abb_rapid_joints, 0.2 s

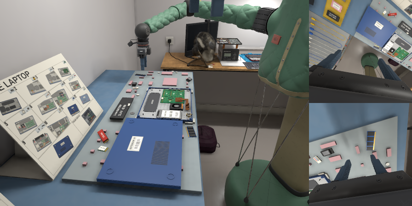R joints 104 59 -113 104 95 -78 63, 763 -376 85, 0 1 -100, -33 -94 0, 59. L joints 120 61 -96 94 -74 109 -145, 740 461 446, 0 0 -100, 0 -100 0, 110. Torso joints 649. Base. Camera 921 911 467, -15 -89 -44, -98 18 -1
T_ROB_R: MoveAbsJ [104.2,58.7,-112.8,104.2,94.7,-77.5,62.9], vmax, fine, tool0;
T_ROB_R: g_MoveTo 58.9;
T_ROB_L: MoveAbsJ [120.5,61.2,-95.9,94.1,-73.7,109.3,-145.0], vmax, fine, tool0;
T_ROB_L: g_MoveTo 110.0;
Set_torso [648.7];
Set_base [0.0,0.0,0.0];

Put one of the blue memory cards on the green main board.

T_ROB_R: MoveAbsJ [104.2,60.1,-113.6,101.3,94.4,-77.5,67.7], vmax, fine, tool0;
T_ROB_R: g_MoveTo 58.3;
Set_base [0.0,-0.1,0.0];
